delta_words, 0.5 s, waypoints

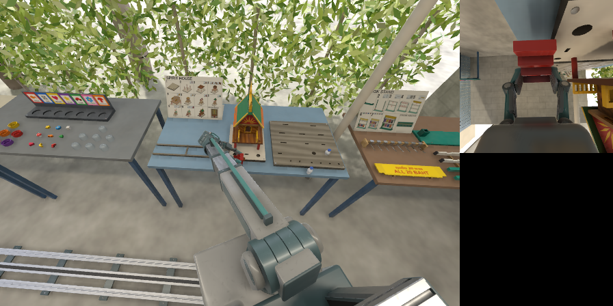R 53 845 624, 78 62 -6, 9 -1 100, 49. Base. Camera 909, 0 79 61, 100 0 0

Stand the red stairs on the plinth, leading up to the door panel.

R right 13 up 39 away 11 tipaway 19 cw 17 tipleft 16 close 9 B500500500
